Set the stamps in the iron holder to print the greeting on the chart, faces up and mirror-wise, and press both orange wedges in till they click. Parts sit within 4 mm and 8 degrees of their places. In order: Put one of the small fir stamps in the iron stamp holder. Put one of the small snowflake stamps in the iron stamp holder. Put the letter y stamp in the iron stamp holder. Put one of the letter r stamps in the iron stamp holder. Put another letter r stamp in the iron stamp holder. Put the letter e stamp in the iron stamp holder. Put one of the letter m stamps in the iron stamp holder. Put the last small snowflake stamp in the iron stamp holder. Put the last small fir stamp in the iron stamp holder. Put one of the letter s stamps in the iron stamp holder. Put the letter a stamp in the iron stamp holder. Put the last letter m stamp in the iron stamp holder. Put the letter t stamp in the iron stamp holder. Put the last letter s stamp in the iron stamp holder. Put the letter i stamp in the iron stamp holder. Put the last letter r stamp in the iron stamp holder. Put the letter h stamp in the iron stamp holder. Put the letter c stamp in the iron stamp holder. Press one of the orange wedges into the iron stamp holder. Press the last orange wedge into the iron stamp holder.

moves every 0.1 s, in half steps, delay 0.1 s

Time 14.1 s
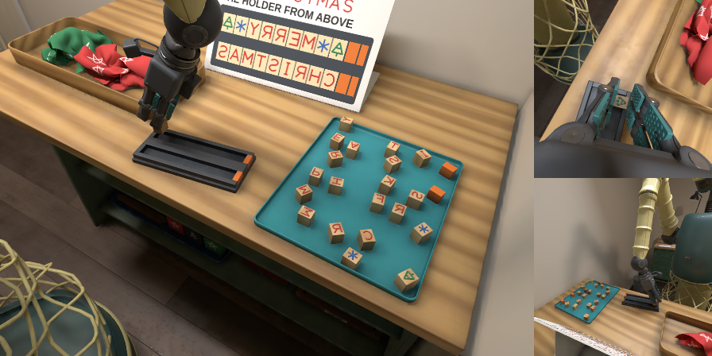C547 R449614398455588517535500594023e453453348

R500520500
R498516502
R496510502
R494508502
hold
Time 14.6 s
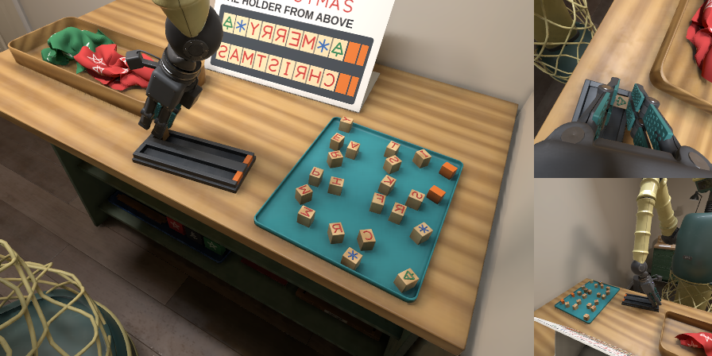C547 R449618399455588517536500593023e455456349

R498502500
hold
R498502502
hold
hold
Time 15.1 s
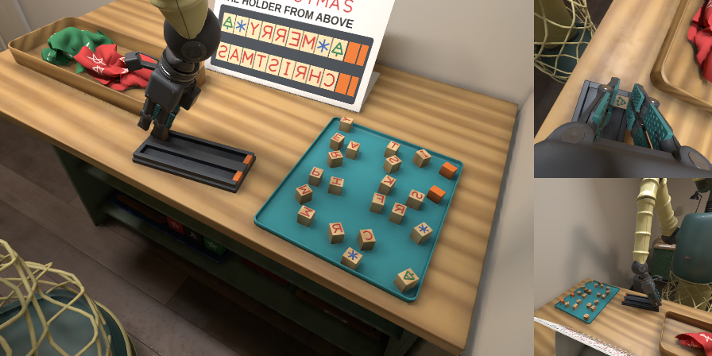C547 R448619399455588517536500593023e455456350

R498500500502500500512
R498498500
R500486500
R504470498
R516460486498494498500
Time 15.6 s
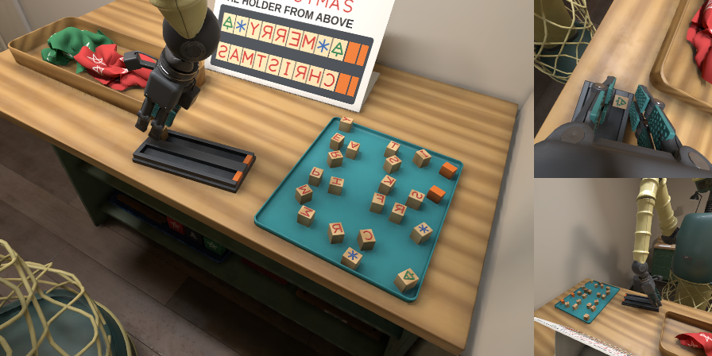C547 R448617399455588518536499593035e454454348

R534458468498488496500
R560466447498480492500
R583478427496470488500e486482488
R593490417496464486500e494490492
R597496415496458484500
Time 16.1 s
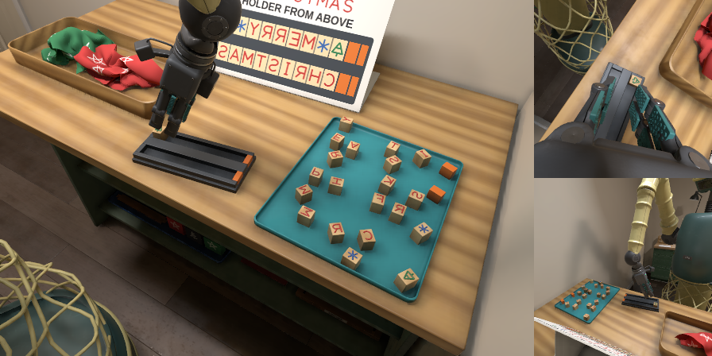C547 R464608385460591508517499598035e450447342

R599498413498454482500
R599500413500452480500
R599502415500450478500
R599500415502450478500
R597500417504450480500
